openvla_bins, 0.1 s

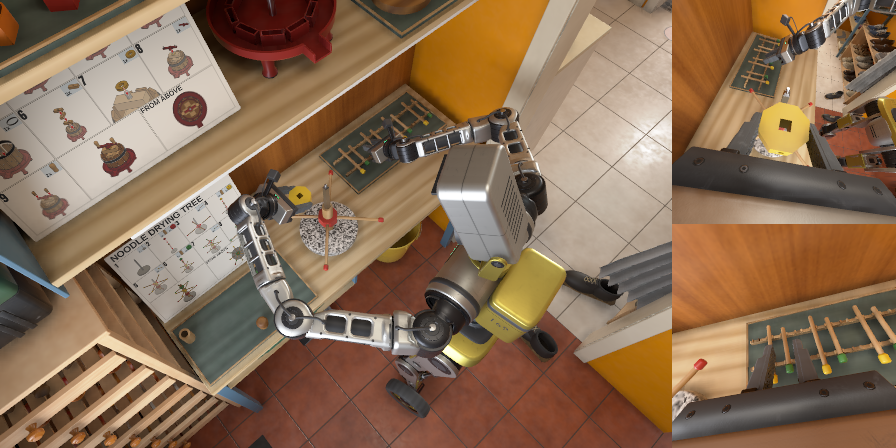R 117 -271 1626, -49 -23 84, 76 -59 28, 26. L -101 -72 1304, 58 -19 79, 67 66 -34, 60. Base. Camera 1471, -2 -44 -90

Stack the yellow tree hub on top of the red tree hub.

128 128 128 128 128 128 59 138 120 133 128 128 128 115 128 128 128
